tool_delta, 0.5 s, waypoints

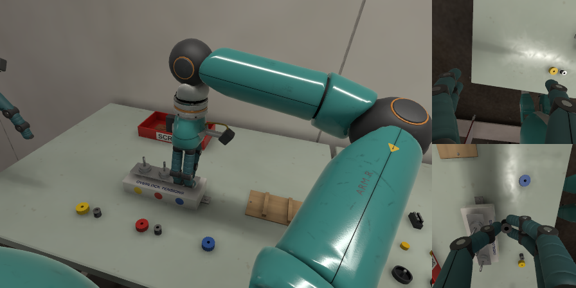R -34 352 409, -1 100 -1, -27 -1 -96, 5, tips 0 -11 145, 12 12 146, -12 11 146. L -456 302 477, 0 100 0, 99 0 -15, 126, tips 0 75 145, 12 -74 147, -12 -74 147. Base. Camera 482, 4 55 84, 100 -6 0

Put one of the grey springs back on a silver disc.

R467428510501500500495t500507497i500494498m500496499 L500500500 B500500500
